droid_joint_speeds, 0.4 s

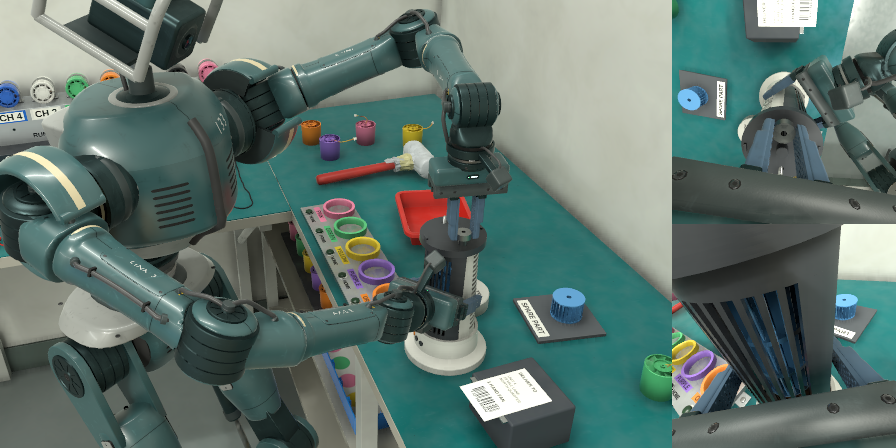R joints 78 3 -108 76 -10 12 -93, 439 235 125, 1 93 -35, 100 -1 1, 91. L joints 117 44 -109 98 -71 88 1, 467 213 268, 0 1 -100, -76 -65 -1, 23. Torso joints 404. Base. Camera 851 -704 871, -48 71 -52, 83 55 -2

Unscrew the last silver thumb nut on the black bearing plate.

[-0.01, 0.00, 0.00, -0.01, 0.00, 0.00, 0.00, 0.20, 0.11, -0.04, -0.16, -0.01, 0.09, -0.08, 2.03, 0.81, 0.003, 0.000, 0.000, 0.000]
